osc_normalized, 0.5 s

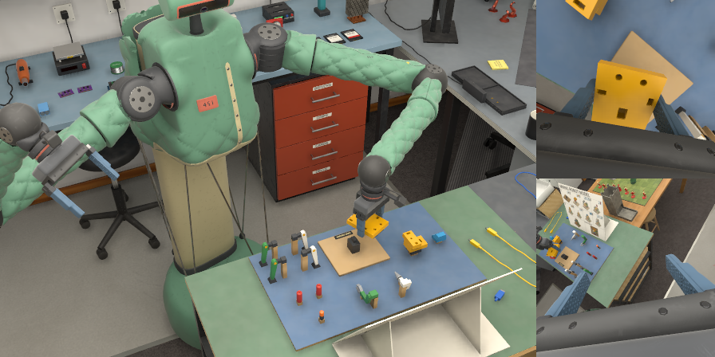R 576 -550 550, 63 38 -67, 47 -88 -6, 110. L 688 162 109, 0 1 -100, 17 -99 -1, 75. Base. Camera 1599 -787 1395, -64 42 -65, 58 81 -4

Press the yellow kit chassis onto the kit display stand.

[0.000, 0.000, 0.000, 0.000, 0.000, 0.000, -1.00, -0.017, -0.229, -0.064, -0.010, 0.005, -0.525, -0.19, 0.000, 0.000, 0.000]
